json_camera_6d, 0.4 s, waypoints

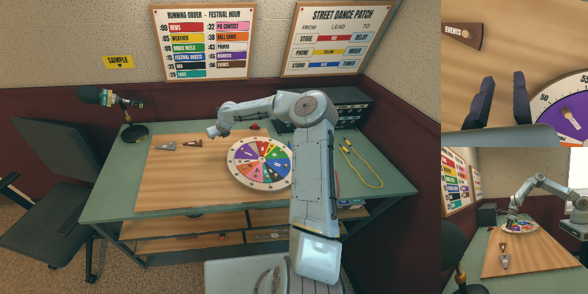R -8 -59 906, -22 37 90, 86 -35 36, 28. Camera 703, 0 -71 -71
{"arm": {"position": [-0.008, -0.059, 0.906], "rotation": [-0.451, -0.858, 0.246, 0.865, -0.352, 0.358], "gripper": 0.028}}

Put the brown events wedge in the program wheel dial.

{"arm": {"position": [-0.061, -0.065, 0.919], "rotation": [-0.006, -0.947, 0.321, 1.000, -0.002, 0.012], "gripper": 0.028}}
